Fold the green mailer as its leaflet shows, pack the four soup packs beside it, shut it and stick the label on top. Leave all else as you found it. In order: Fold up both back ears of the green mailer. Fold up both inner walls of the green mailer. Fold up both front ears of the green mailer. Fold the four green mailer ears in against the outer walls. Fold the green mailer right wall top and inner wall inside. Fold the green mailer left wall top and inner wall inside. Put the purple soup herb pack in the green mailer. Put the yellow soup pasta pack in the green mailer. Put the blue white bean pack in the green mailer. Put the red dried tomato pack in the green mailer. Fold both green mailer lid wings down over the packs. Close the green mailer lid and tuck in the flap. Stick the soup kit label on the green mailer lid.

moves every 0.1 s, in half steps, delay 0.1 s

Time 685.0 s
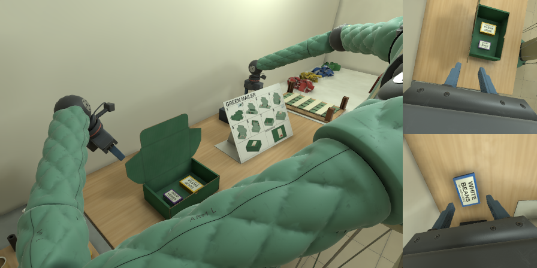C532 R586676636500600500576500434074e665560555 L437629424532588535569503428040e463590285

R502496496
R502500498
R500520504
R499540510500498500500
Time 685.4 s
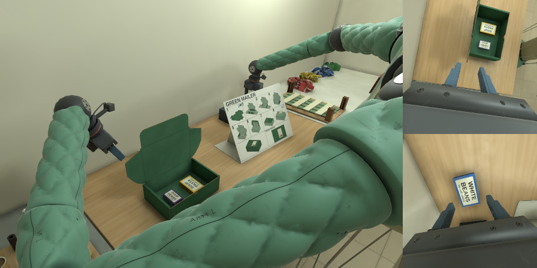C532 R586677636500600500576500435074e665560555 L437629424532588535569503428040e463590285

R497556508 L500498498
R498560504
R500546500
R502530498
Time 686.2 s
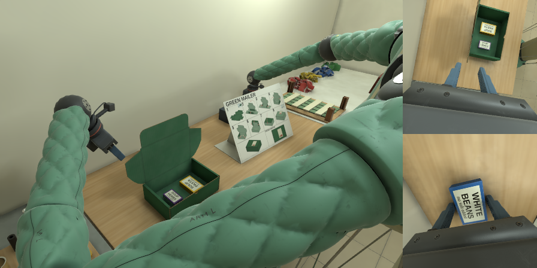C532 R586693638500600500576500435074e655570554 L437629424532588535569503428040e463590285

R502496498
hold
R502496496500500500497
R502496496
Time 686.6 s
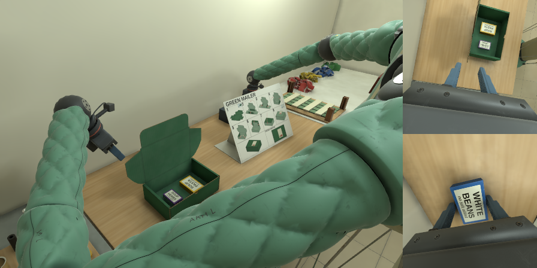C532 R586693638500600499576500435068e654570553 L437629424532588535569503428040e463590285

R502496496502500500497
hold
R500494498500500500497
R500494498
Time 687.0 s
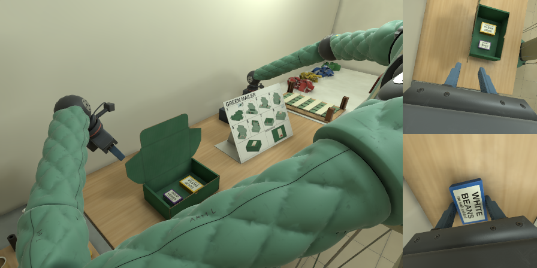C532 R586693638500600500576500435062e654570553 L437629424532588535569503428040e463590285

R502494498500500500497
hold
R502496496500500500497
hold
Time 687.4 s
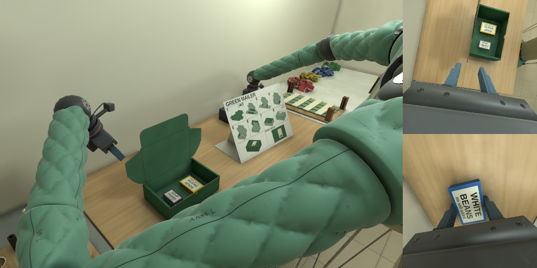C532 R586693638500600500576500435058e654570553 L437629424532588535569503428040e463590285

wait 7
R500492496
R500480496
R502464498
R502448498
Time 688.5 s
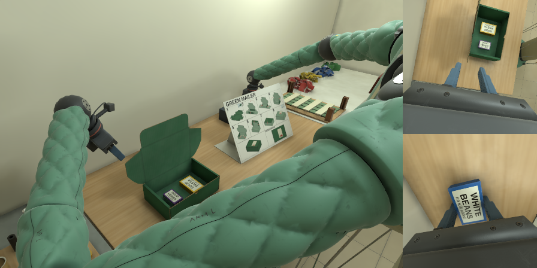C532 R586691638500600499576500435057e656568554 L437629424532588535569503428040e463590285

R500438498
R502442498
R502454496
R500472496
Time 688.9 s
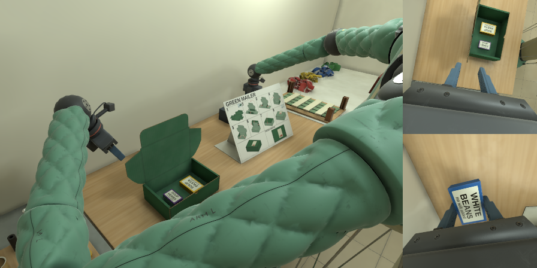C532 R586680638500600500576500435057e661563555 L437629424532588535569503428040e463590285

R500488498
hold
hold
hold
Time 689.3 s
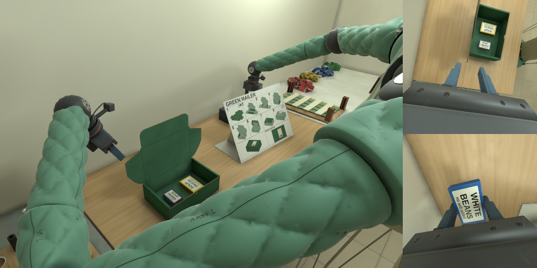C532 R586679638500600499576500435057e662562555 L437629424532588535569503428040e463590285

hold
R504492496
hold
hold
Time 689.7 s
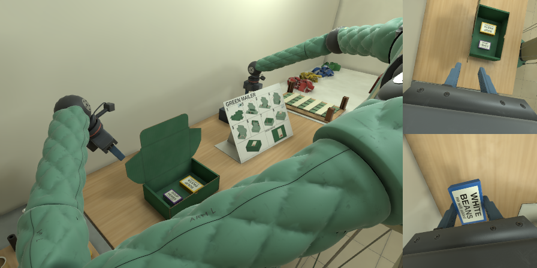C532 R586679638500600499576500435057e662562555 L437629424532588535569503428040e463590285

hold
R491474473502494500500
R480450448502488500500e516472502
R471426425500482500500e527462503
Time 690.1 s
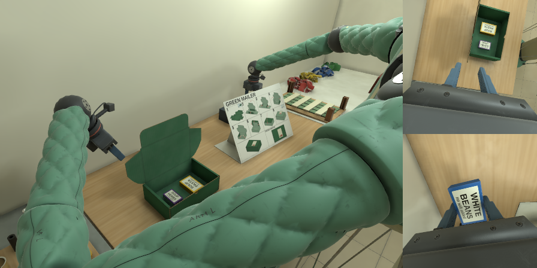C532 R584674633500600500579500439057e667558555 L437629424532588535569503428040e463590285

R467416411498480500500e528462501
R463408404500478500500e526464501
R463410404500478500500e522470499
R460410402498476500500e520474498
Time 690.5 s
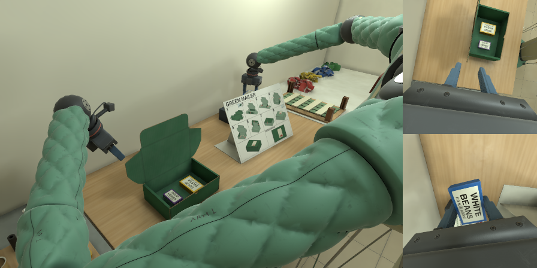C532 R576656614500600501588500452057e677549554 L437629423532588535569503428040e463590285

R463412406498478500500e512480499
R461412406498478500500e502476502
R461412404500478500500
R463410404500478500500
